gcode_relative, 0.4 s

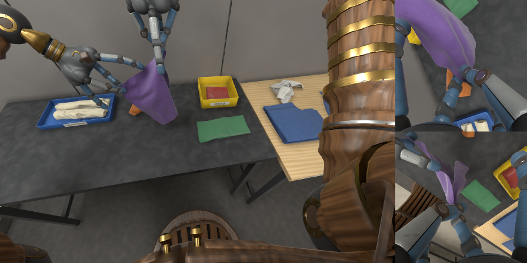R 627 18 403, 0 0 -100, -4 -100 0, 0, tips 0 3 175, 115 0 177, -16 -6 175, -115 0 177. L 624 194 277, 9 -60 -80, -99 -14 0, 0, tips 0 9 182, 116 0 177, -2 -8 183, -116 0 177. Base. Head -10 54. Camera 109 -10 649, 58 -10 -81, -17 -99 0

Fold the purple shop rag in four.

T1 G91 G1 X4.2 Y-13.5 Z-25.7 A-0.1 B0.0 C-0.5 S0.0
T2 G91 G1 X1.4 Y8.2 Z8.7 A9.7 B1.6 C-1.6 S0.0
